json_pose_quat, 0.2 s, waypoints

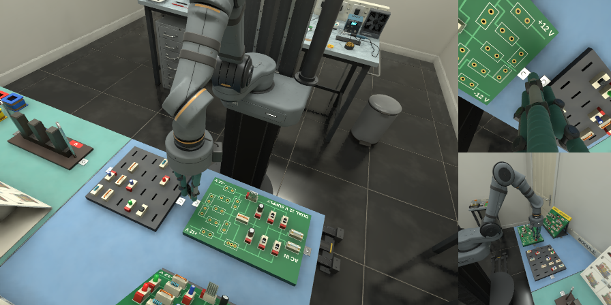R 512 -2 887, -1 -1 -100, 100 -6 -1, 19. Base. Camera 843 193 1466, -65 -20 -73, -39 92 9
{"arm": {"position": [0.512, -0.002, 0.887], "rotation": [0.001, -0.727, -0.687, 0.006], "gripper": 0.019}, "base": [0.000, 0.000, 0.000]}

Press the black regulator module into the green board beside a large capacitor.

{"arm": {"position": [0.533, 0.056, 0.887], "rotation": [0.002, -0.610, -0.792, 0.001], "gripper": 0.000}}
